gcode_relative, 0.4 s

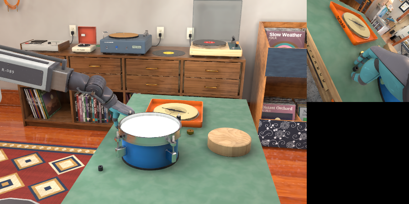R 643 -122 16, 0 0 -100, 100 8 0, 26, tips 15 27 122, 23 68 123, 6 68 123, -8 31 78, -18 32 70. Base. Camera 449 -1343 592, 24 91 -35, 97 -25 0

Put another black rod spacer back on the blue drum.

G91 G1 X0.0 Y0.0 Z0.0 A0.0 B0.0 C0.0 S11.1
M100 (thumb) 0.0 7.0 0.0
M100 (index) 0.0 -8.2 -0.5
M100 (middle) 0.0 -5.6 0.0
